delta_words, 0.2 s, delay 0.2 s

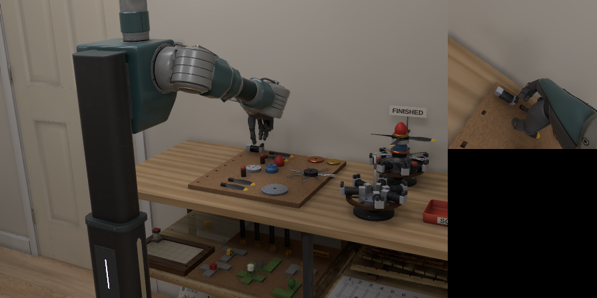R 101 613 2043, 1 100 -2, 54 2 84, 45, tips 15 16 125, 24 77 126, 6 77 125, -10 40 66, -21 39 60. Base. Camera 695, -1 30 95, 100 5 0

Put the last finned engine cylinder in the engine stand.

R left 14 down 20 away 44 tipaway 1 ccw 3t501500500r500500500l501500499 B500500500
